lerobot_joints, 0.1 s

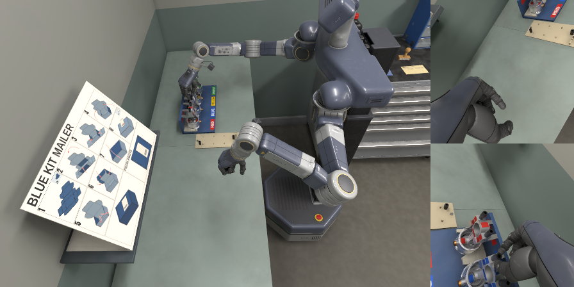R joints 32 74 -62 62 76 -71 -23, 649 -162 156, 2 0 -100, 71 70 2, 1, tips 13 36 124, 16 60 125, 7 45 74, -9 41 65, -21 40 59. L joints 78 87 -63 96 92 -96 -7, 420 372 241, -24 11 -96, -88 40 26, 12, tips 15 -27 124, 15 -65 125, 7 -43 74, -10 -40 66, -22 -39 60. Torso joints 591. Base. Camera 407 928 1074, 9 -64 -77, -100 -3 -9
{"right_j1.pos": 32.2, "right_j2.pos": 74.3, "right_j3.pos": -61.7, "right_j4.pos": 62.4, "right_j5.pos": 75.8, "right_j6.pos": -70.6, "right_j7.pos": -23.0, "right_grip.pos": 1, "right_thumb_x.pos": 12.5, "right_thumb_y.pos": 36.1, "right_thumb_z.pos": 124.3, "right_index_x.pos": 15.7, "right_index_y.pos": 60.0, "right_index_z.pos": 125.5, "right_middle_x.pos": 6.6, "right_middle_y.pos": 44.7, "right_middle_z.pos": 73.9, "right_ring_x.pos": -9.5, "right_ring_y.pos": 41.0, "right_ring_z.pos": 65.0, "right_little_x.pos": -21.3, "right_little_y.pos": 39.7, "right_little_z.pos": 58.8, "left_j1.pos": 78.3, "left_j2.pos": 86.6, "left_j3.pos": -62.8, "left_j4.pos": 96.4, "left_j5.pos": 92.3, "left_j6.pos": -95.7, "left_j7.pos": -6.6, "left_grip.pos": 13, "left_thumb_x.pos": 14.9, "left_thumb_y.pos": -27.3, "left_thumb_z.pos": 124.0, "left_index_x.pos": 15.5, "left_index_y.pos": -65.5, "left_index_z.pos": 125.1, "left_middle_x.pos": 6.6, "left_middle_y.pos": -43.2, "left_middle_z.pos": 73.9, "left_ring_x.pos": -9.7, "left_ring_y.pos": -40.2, "left_ring_z.pos": 65.8, "left_little_x.pos": -21.5, "left_little_y.pos": -38.9, "left_little_z.pos": 59.6, "t1.pos": 590.7, "forward.pos": 0.0, "left.pos": 0.0, "turn_left.pos": 0.0}

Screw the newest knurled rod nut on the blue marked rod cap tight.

{"right_j1.pos": 32.2, "right_j2.pos": 74.2, "right_j3.pos": -61.7, "right_j4.pos": 62.5, "right_j5.pos": 75.8, "right_j6.pos": -70.6, "right_j7.pos": -22.9, "right_grip.pos": 9, "right_thumb_x.pos": 14.7, "right_thumb_y.pos": 31.0, "right_thumb_z.pos": 124.3, "right_index_x.pos": 15.8, "right_index_y.pos": 65.0, "right_index_z.pos": 125.4, "right_middle_x.pos": 6.6, "right_middle_y.pos": 44.6, "right_middle_z.pos": 73.8, "right_ring_x.pos": -9.5, "right_ring_y.pos": 41.0, "right_ring_z.pos": 65.2, "right_little_x.pos": -21.0, "right_little_y.pos": 39.7, "right_little_z.pos": 58.0, "left_j1.pos": 78.3, "left_j2.pos": 86.6, "left_j3.pos": -62.8, "left_j4.pos": 96.4, "left_j5.pos": 92.3, "left_j6.pos": -95.6, "left_j7.pos": -6.6, "left_grip.pos": 12, "left_thumb_x.pos": 14.7, "left_thumb_y.pos": -27.2, "left_thumb_z.pos": 124.0, "left_index_x.pos": 14.5, "left_index_y.pos": -65.6, "left_index_z.pos": 124.8, "left_middle_x.pos": 6.5, "left_middle_y.pos": -43.2, "left_middle_z.pos": 73.9, "left_ring_x.pos": -9.8, "left_ring_y.pos": -40.3, "left_ring_z.pos": 65.9, "left_little_x.pos": -21.3, "left_little_y.pos": -38.8, "left_little_z.pos": 59.6, "t1.pos": 590.7, "forward.pos": -0.2, "left.pos": 0.1, "turn_left.pos": 0.0}
